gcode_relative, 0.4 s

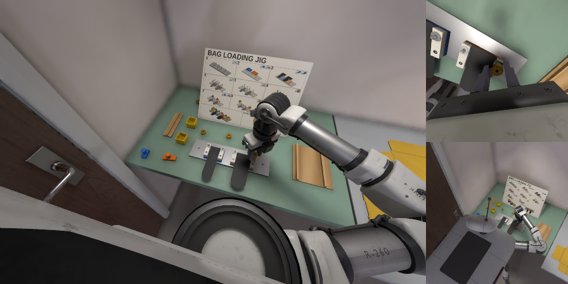R 580 -44 877, -1 0 -100, 66 -76 0, 30. Base. Camera 241 20 1376, 57 16 -81, 27 -96 0

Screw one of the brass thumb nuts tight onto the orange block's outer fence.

G91 G1 X0.4 Y-0.3 Z0.1 A-0.1 B-0.1 C0.7 S0.2
